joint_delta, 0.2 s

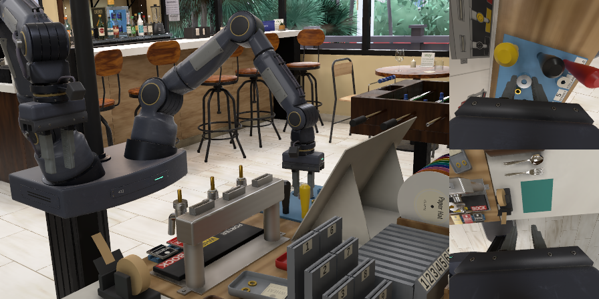R joints 1 15 -22 86 -14 73 -19, 431 -411 312, 0 0 -100, 0 -100 0, 30. L joints 12 47 -5 90 -25 40 -76, 506 316 54, 0 0 -100, -98 -17 0, 31. Torso joints 572. Base. Camera 1292 -952 579, -63 74 -25, 77 64 -4

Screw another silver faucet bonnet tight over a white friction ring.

L458436487509531561585469
